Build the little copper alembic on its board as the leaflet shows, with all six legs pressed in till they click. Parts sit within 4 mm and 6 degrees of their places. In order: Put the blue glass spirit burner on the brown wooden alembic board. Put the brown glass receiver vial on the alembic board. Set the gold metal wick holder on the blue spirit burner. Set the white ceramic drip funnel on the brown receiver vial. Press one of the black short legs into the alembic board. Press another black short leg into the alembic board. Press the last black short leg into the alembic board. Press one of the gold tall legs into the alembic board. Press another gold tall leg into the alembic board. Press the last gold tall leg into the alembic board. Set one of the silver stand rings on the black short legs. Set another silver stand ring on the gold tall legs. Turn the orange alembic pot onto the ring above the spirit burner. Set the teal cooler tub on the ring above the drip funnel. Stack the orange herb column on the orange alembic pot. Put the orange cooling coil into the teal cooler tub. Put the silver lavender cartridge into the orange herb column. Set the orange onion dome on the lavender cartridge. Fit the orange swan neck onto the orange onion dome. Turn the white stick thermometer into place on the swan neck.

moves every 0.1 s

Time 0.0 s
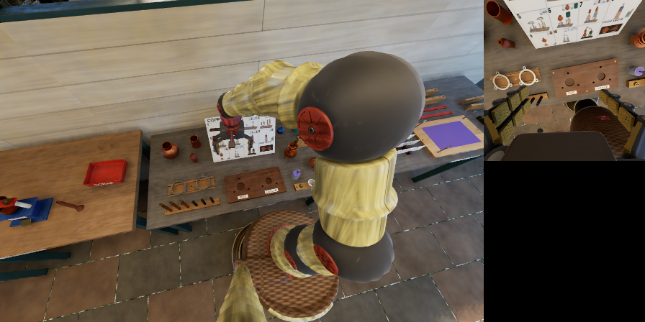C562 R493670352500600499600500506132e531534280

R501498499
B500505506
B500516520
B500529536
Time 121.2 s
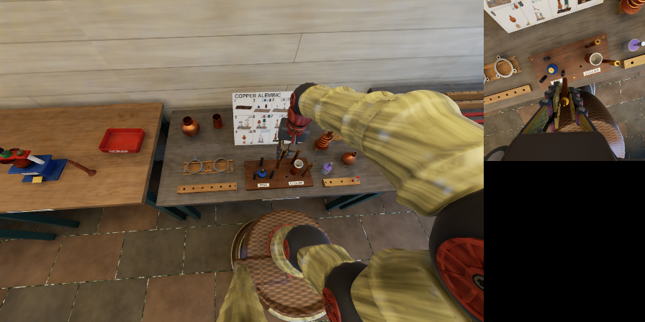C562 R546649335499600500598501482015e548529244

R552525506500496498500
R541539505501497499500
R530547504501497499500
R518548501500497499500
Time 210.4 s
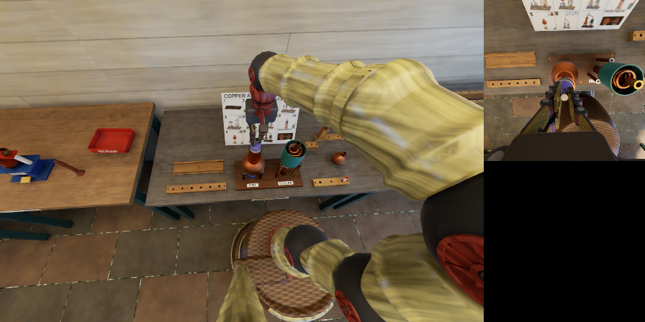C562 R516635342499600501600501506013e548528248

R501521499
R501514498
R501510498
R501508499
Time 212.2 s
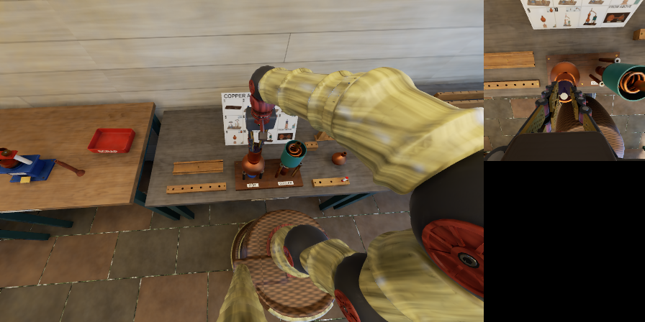C562 R516641342498600501600502506024e548529250

R510466500
R522467503
R538476506
R551488508
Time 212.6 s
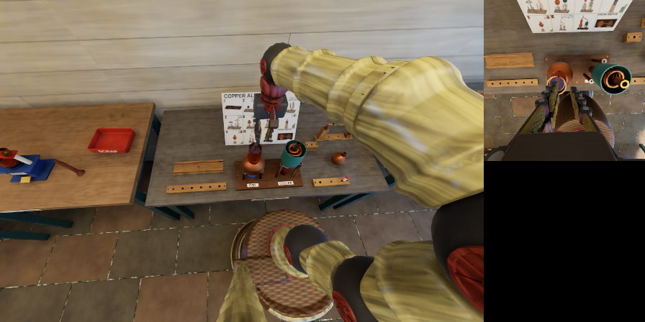C562 R522629343498600501600502506024e549528245

R557497509
R558503509
R557506509500500498500
R557508509
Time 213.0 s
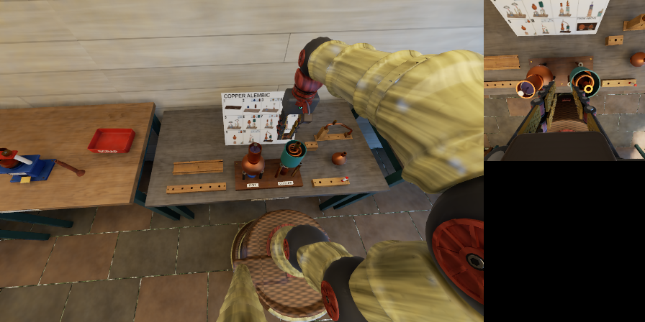C562 R544629347497600501600503506035e548528247

R558509509
R558509509
R558509509
R558508509
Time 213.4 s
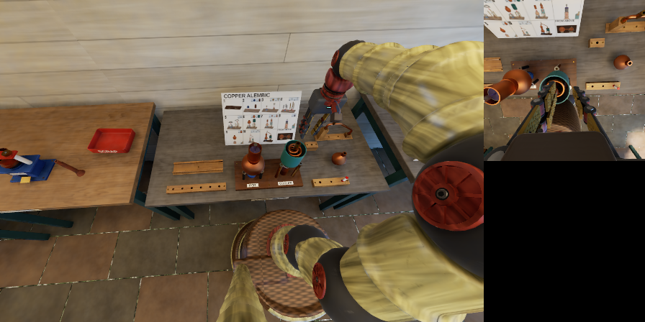C562 R567632350498600501600502506035e549528254

R558509509
R557509509
R557509509500500498500
R557508509
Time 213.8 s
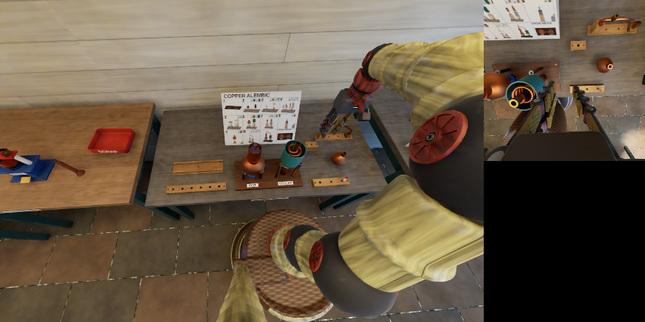C562 R593636354498600501600502506035e554530264

R557509509
R556511510
R555514510
R552520509
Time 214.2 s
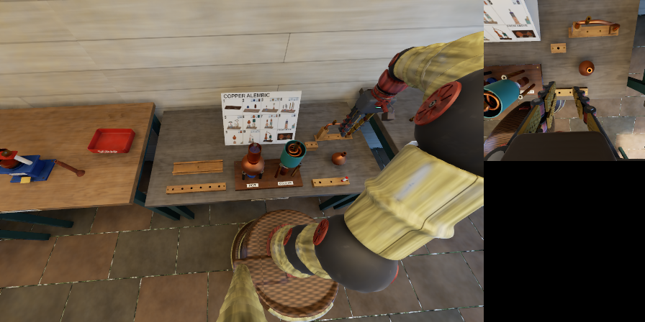C562 R613640358498600500600502506035e564533276

R549527508
R543535507
R535543506
R526549504
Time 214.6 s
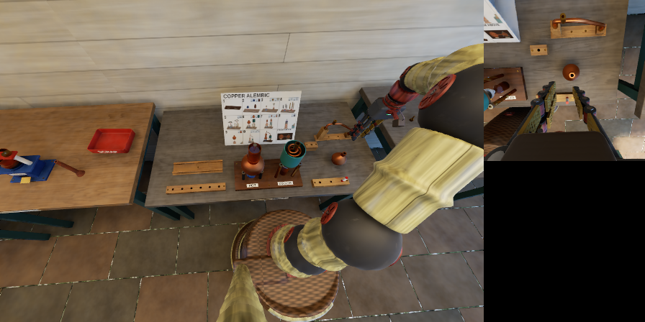C562 R632652361498600500600502506035e576540286

R517553502
R509554501500499498500
R503552500
R500544500500500499500
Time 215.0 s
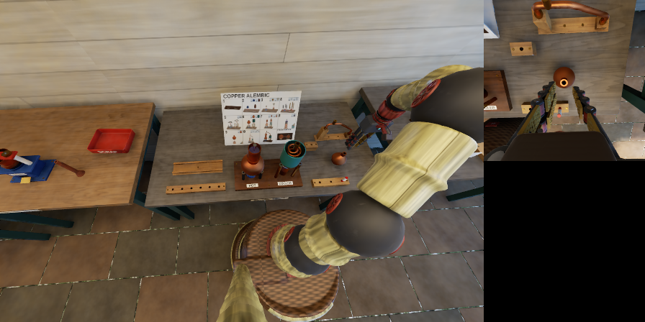C562 R639676362499600500600501507035e584548294

R499532500
R499518500
R498507499
hold
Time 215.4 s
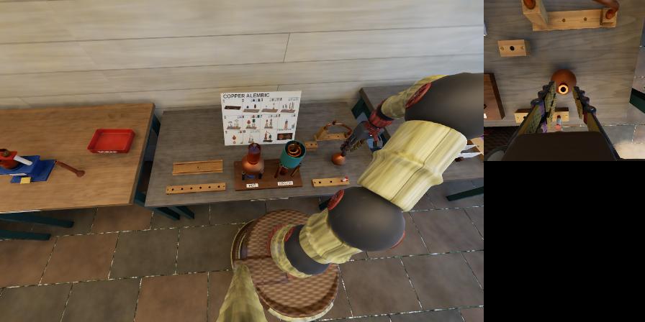C562 R639686362499600500600501506035e586552298

R499498499
hold
hold
hold
R498498499
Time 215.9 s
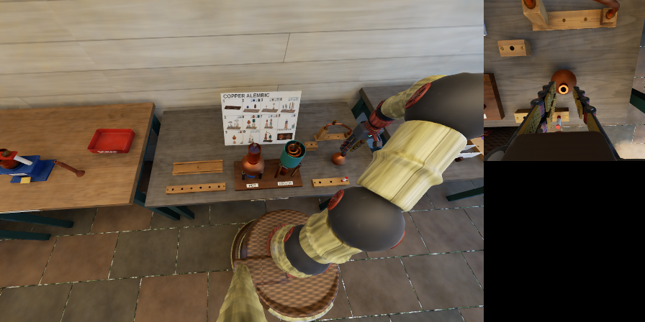C562 R639686362499600500600501506035e587552298

R497498499
hold
hold
hold
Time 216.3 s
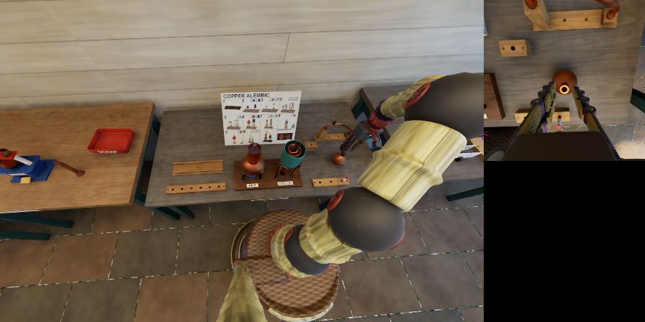C562 R638686362499600500600501506035e586552298

R499509499
R498519499
R498523499
R499516500
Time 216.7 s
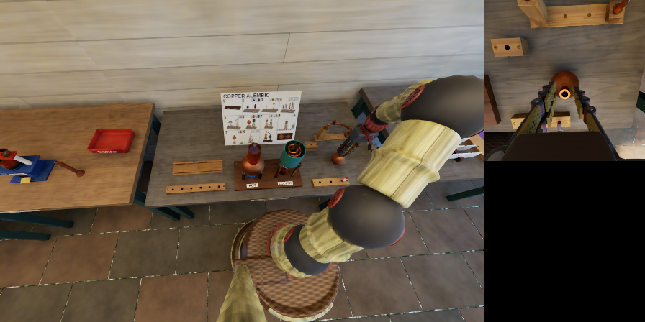C562 R638694362499600500600501506035e588555300

R499508499
hold
hold
R499497499500500500479
R499498499
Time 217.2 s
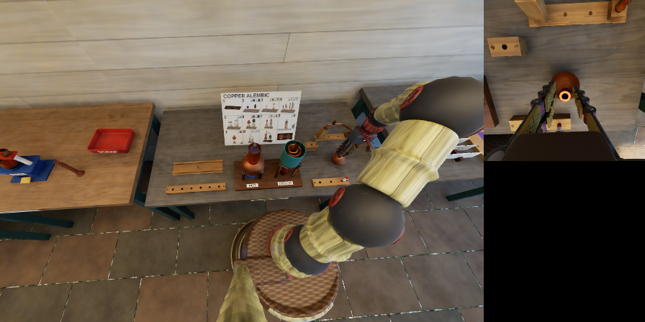C562 R638695362499600500600501506035e589556301

hold
hold
hold
hold
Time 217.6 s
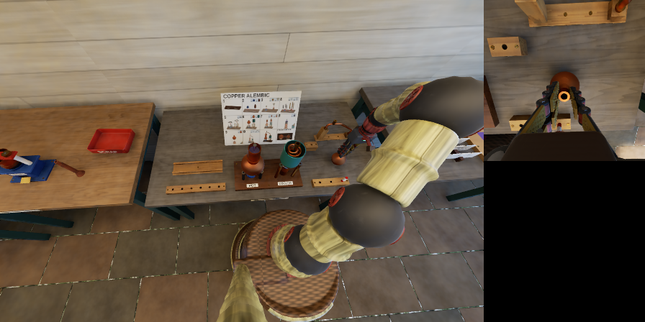C562 R638695362499600500600501506022e589556301

hold
hold
R499498499500500500492
hold
R499496499
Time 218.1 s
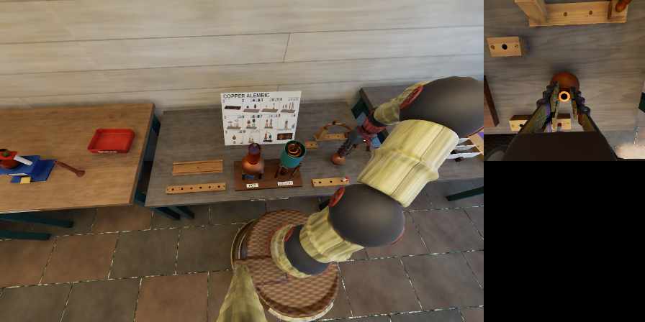C562 R638695362499600500600501506021e589556301

R499487499
R498474499
R493459500
R486450501
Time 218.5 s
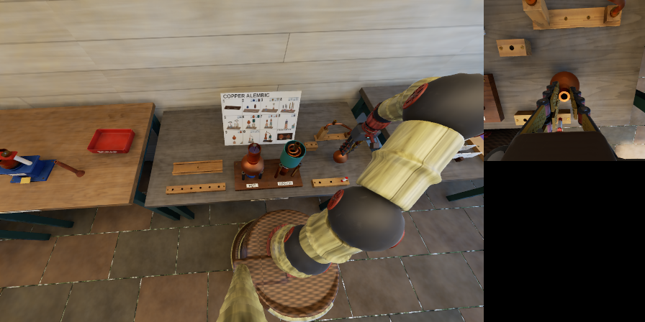C562 R637689361499600500600501506021e585552297

R477447503
R468450504500500500500
R461455505
R456460506
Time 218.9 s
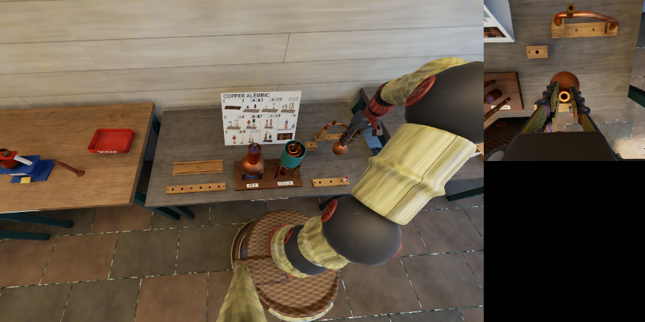C562 R625667364500600500600500506021e575542290

R451465507
R449469508
R447472508
R446474507
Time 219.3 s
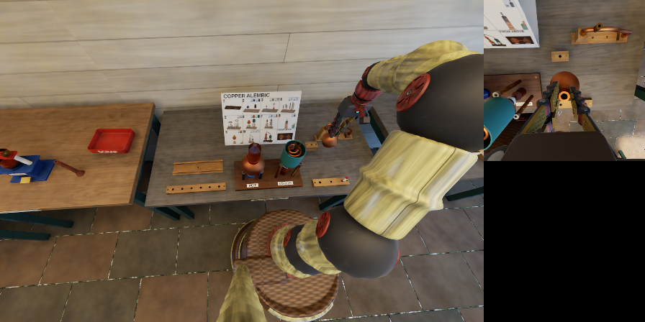C562 R606654367500600500600500506021e564537284

R446474507
R446474507
R445475507
R445475507
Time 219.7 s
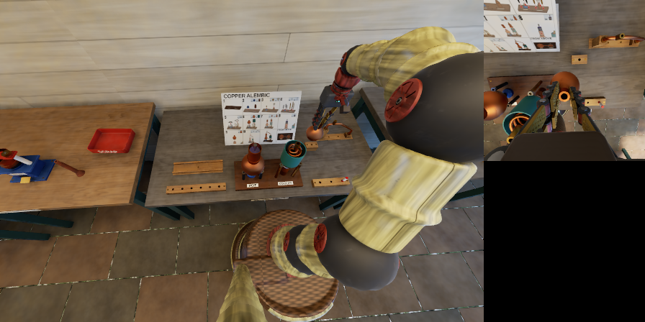C562 R584645371500600500600500506021e556533278

R446475506
R447474505
R447473500
R446473496
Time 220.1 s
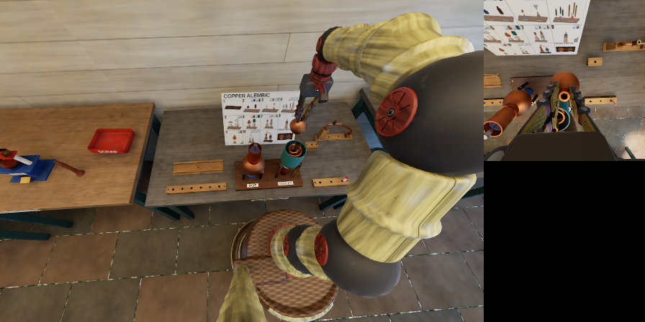C562 R563635373501600500600499506021e551531274

R447473489
R449473484
R452475477
R455475472
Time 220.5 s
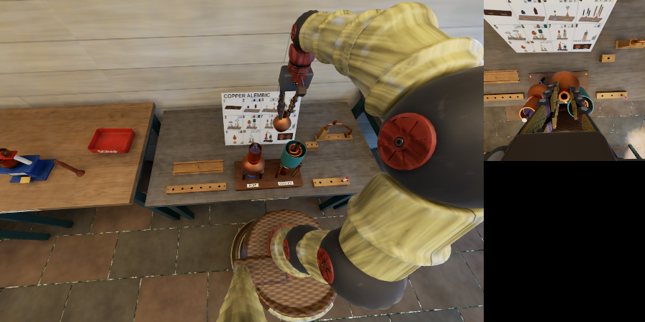C562 R545626368501600500600499506021e547529265

R459476465
R462478461
R463482458
R465487459
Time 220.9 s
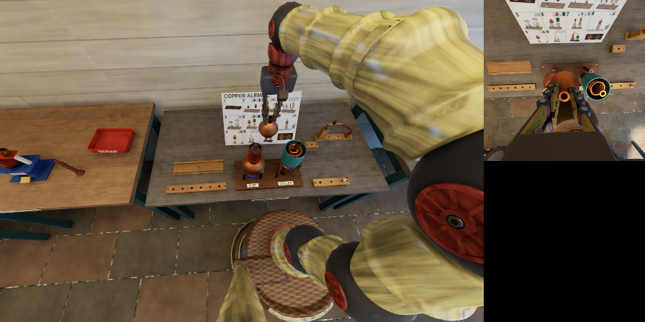C562 R526616353501600501600499506021e547527252

R470498465
R478508473
R487514485
R495515493
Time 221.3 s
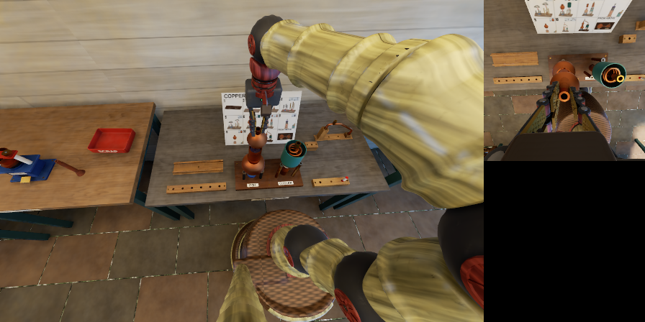C562 R516618342501600500600499506021e549527246

R500509498500500501500
hold
hold
hold
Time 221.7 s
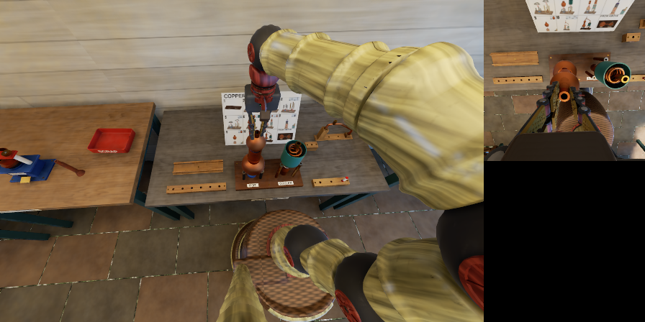C562 R516621341500600500600500506021e549527245

hold
hold
hold
R502498499
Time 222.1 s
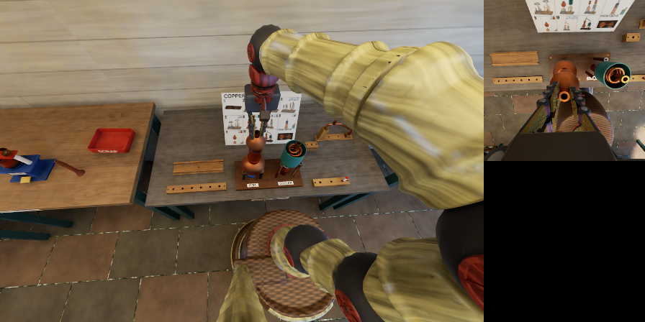C562 R515621342500600500600500506021e549527245

hold
R502498499
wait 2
R501499500
R501501500
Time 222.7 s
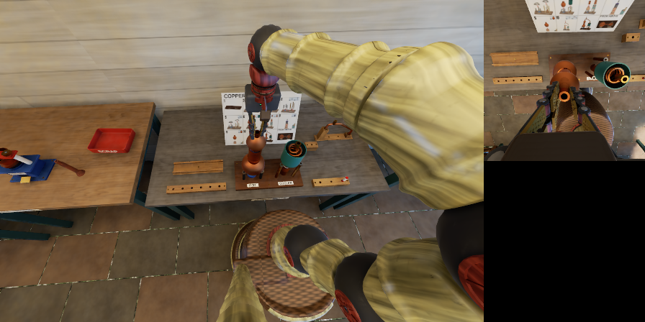C562 R516621342500600500600500506021e549527245

R502502500
R502503499
R501502499
R501502498
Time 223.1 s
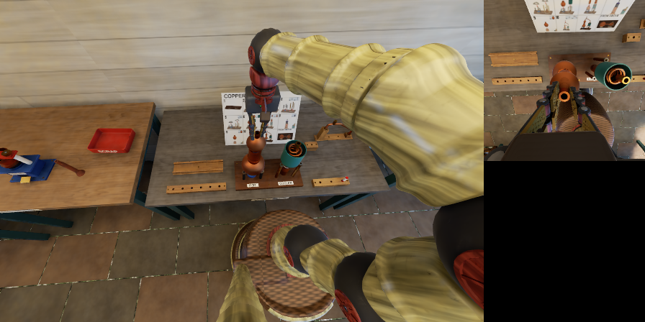C562 R516623342500600500600500506021e549527246

R501502499
R501502499
R501502499
R501503499
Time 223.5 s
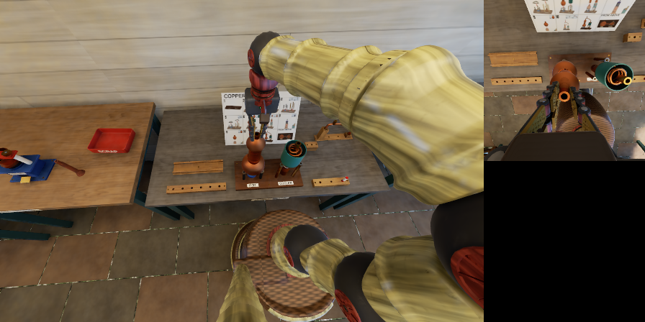C562 R516624342500600500600500506021e549528246

R501504499
R501505499
R501504499
R501502499
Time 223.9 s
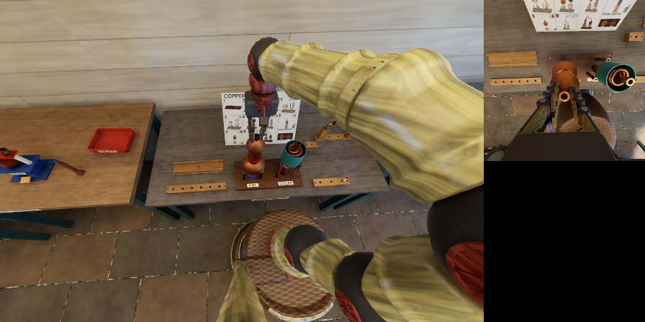C562 R516627342500600500600500506021e549528247

hold
hold
R501498499
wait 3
R501499499500500500510
hold
hold
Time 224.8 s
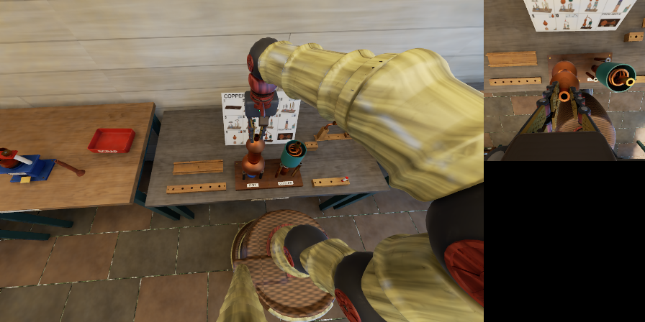C562 R516627342500600500600500506021e548528247

hold
hold
hold
hold
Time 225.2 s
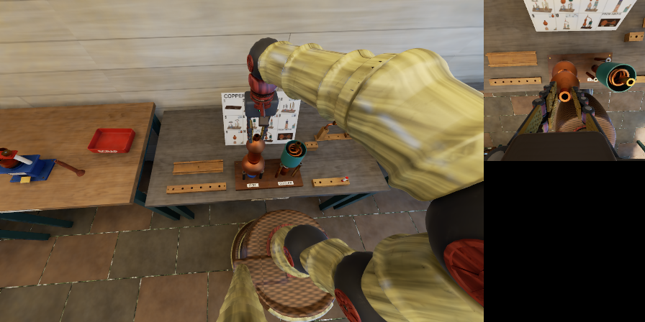C562 R516627342500600500600500506031e548528247

hold
R501496499
R502488499
R503480499500500501497
R508472502500502501500
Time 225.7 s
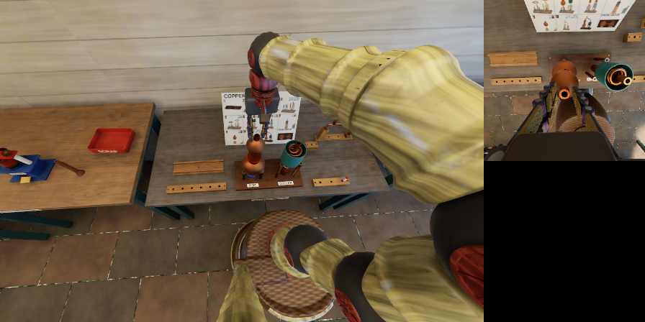C562 R516624342500600500600500506031e549527246

R517473506500505500500
R530483514500508500500
R541497520500511500500
R547509524500514499500
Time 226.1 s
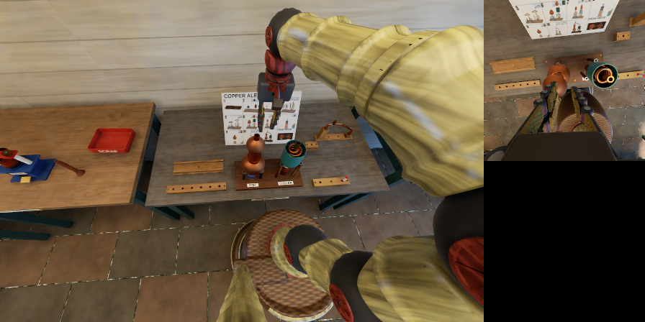C562 R524616346499600500600501498028e548527247

R549516524500515499500
R549519523500516499500
R549520523501516499500
R549521523501517499500
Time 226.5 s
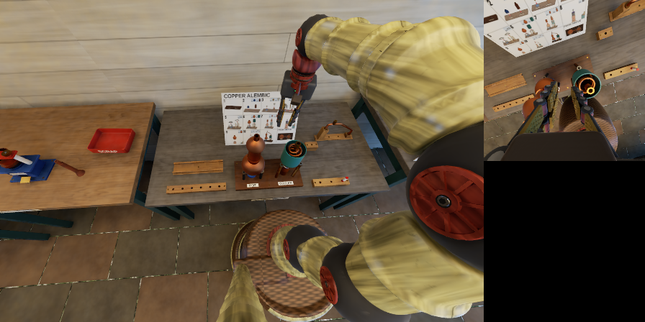C562 R543623356498600499597501477028e548528256

R548522522501517499500
R548522523500518499500
R548522523500518499500
R548522523501518499500
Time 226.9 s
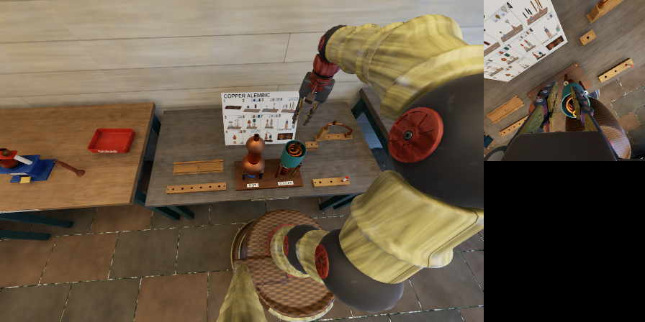C562 R564633366498600499587501451028e551530269

R548522523501518499500
R548521523501519498500
R548522523500519499500
R547522523501519499500
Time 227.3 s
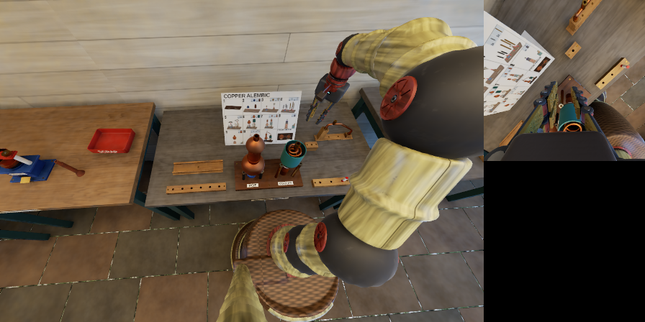C562 R581641374499600500574501433028e557534282

R547522523501518499500
R547522522501518499500
R547522522500518499500
R547522523500518499500
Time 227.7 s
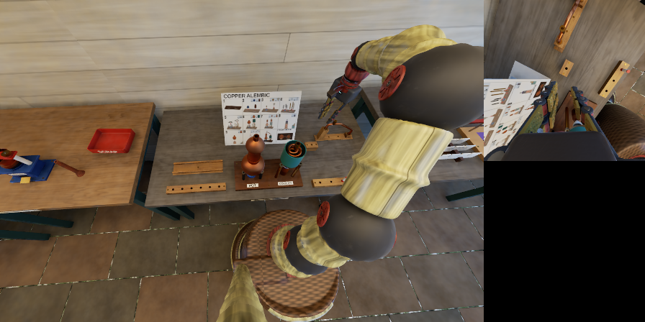C562 R603651385498600500552501415028e567541295

R546521523501518499500
R546521523501517499500
R546521523501516499500
R545522523501516499500
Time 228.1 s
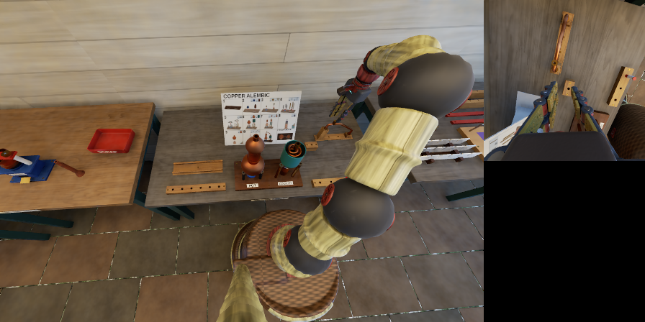C562 R622660394498600500530500405028e578551308

R543523522501515499500
R539525519500514498500
R531525516500511498500
R519523510501508499500
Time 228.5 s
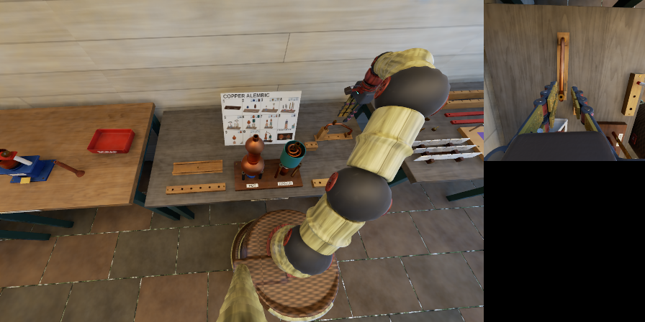C563 R638670402499600499511499401028e587563317

R509517505501505499500
R502508501501503499500
hold
R498499499
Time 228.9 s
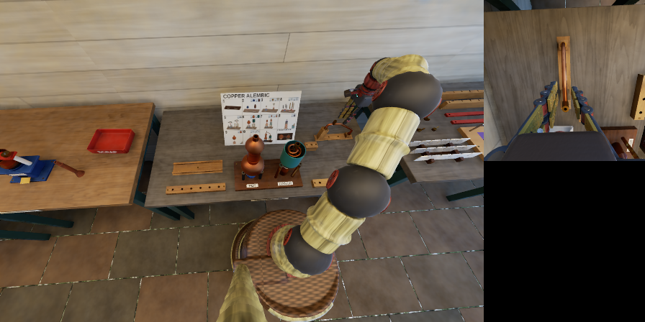C563 R640675403500600500506500400028e590566319

hold
hold
hold
R498498499
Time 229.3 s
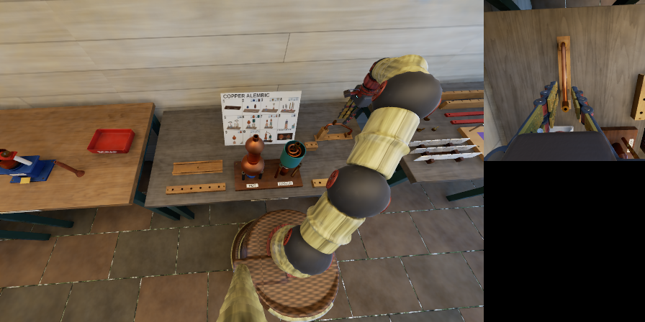C563 R640676403500600500506500400028e590566319

hold
R498498498
hold
hold
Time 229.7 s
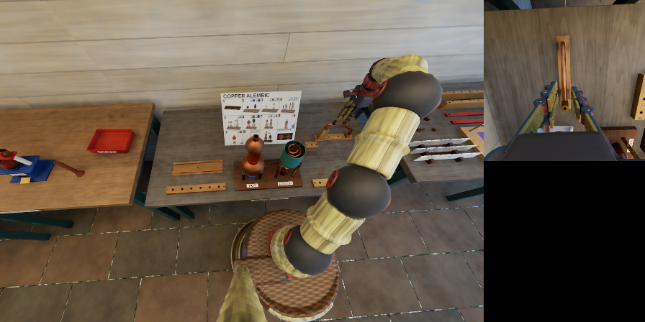C563 R640676403500600500506500400028e589566319

R499506499
R498514499
R498520499
R499519499
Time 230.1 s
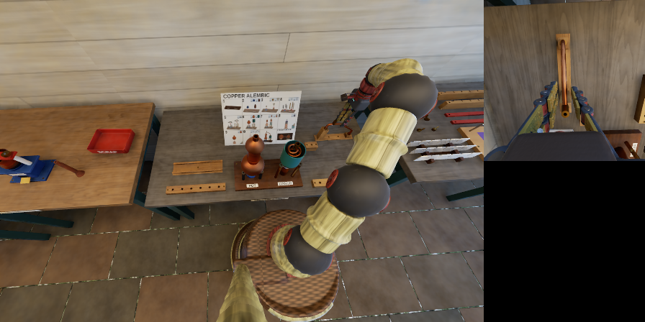C563 R640682403500600500506500400028e590568321

R499515499
R499510498
R499504498
hold
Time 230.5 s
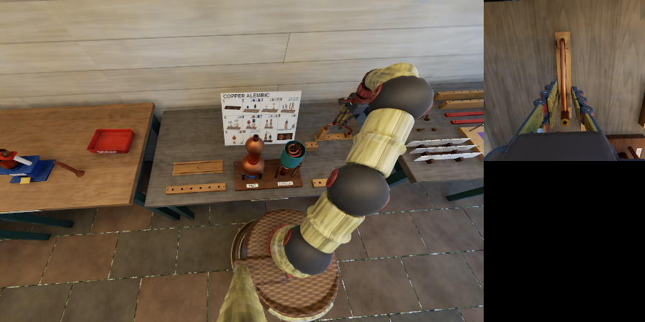C563 R640686403500600500506500400028e591570322

hold
R499498499500500500472
hold
hold
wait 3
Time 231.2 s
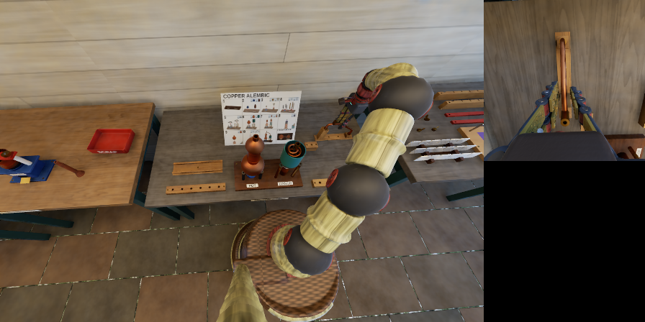C563 R640686403500600500506500400020e591570322

hold
hold
hold
hold
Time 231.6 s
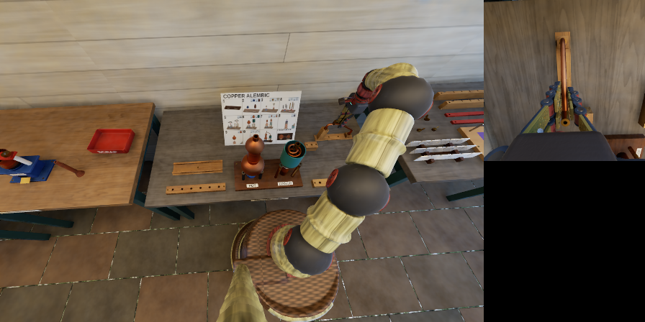C563 R640686403500600500506500400011e591570322

R499497499
R499490499
R498481499
R494471496
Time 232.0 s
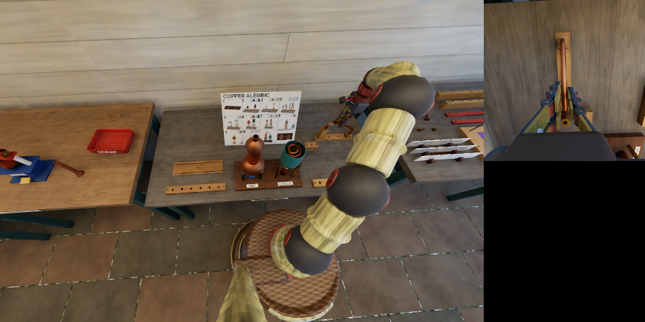C563 R639684403500600500506500400011e590569321

R487467492
R475465485
R465465479
R458467474
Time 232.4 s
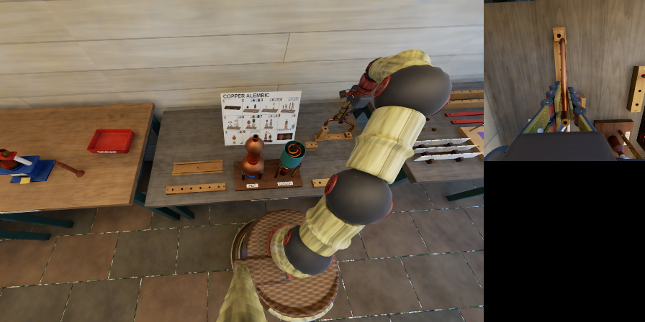C563 R633672399500600500506501400011e583558313

R455469473
R455470473
R455470473
R455471473
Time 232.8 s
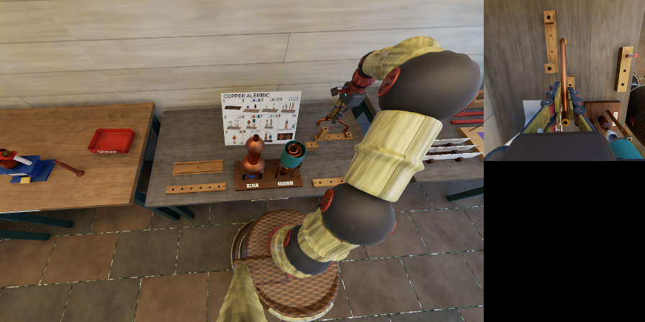C562 R615660389501600501506501400011e572545301

R455470473
R455470473
R455470473
R455471473
